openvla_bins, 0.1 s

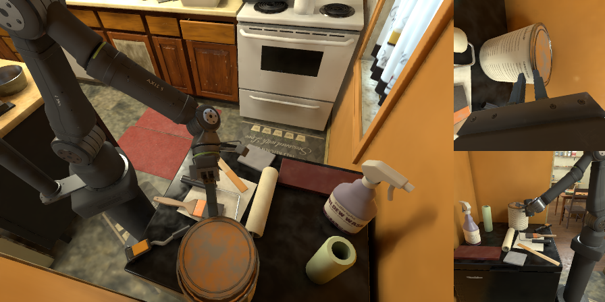R -32 140 547, 13 96 -23, -1 -23 -97, 18. Camera 704, -7 -62 -78

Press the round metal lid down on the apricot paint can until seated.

128 130 126 128 128 128 42
